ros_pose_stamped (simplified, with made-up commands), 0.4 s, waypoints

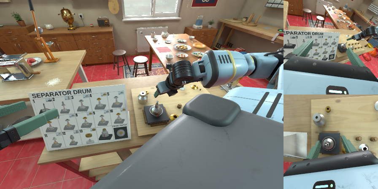R 395 -401 181, 44 -11 -89, -26 -97 -1, 68. L 415 55 376, 49 -79 -38, -82 -56 12, 110. Base. Head -38 44. Camera 126 -50 585, 57 -44 -69, -62 -79 0
right_pose: {position: {x: 0.3946, y: -0.4014, z: 0.1809}, orientation: {x: 0.964, y: -0.126, z: 0.233, w: 0.026}}
right_gripper: {position: 0.0678}
left_pose: {position: {x: 0.4149, y: 0.0550, z: 0.3763}, orientation: {x: 0.750, y: -0.355, z: 0.468, w: 0.302}}
left_gripper: {position: 0.1100}
base: {forward: 0.0000, left: 0.0000, turn_left: 0.000}
head: {pan: -0.664, tilt: 0.766}

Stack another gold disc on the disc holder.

right_pose: {position: {x: 0.3936, y: -0.4901, z: 0.1857}, orientation: {x: 0.956, y: -0.176, z: 0.231, w: 0.039}}
left_pose: {position: {x: 0.4152, y: 0.0546, z: 0.3762}, orientation: {x: 0.751, y: -0.355, z: 0.468, w: 0.302}}
base: {forward: 0.0001, left: 0.0001, turn_left: 0.000}
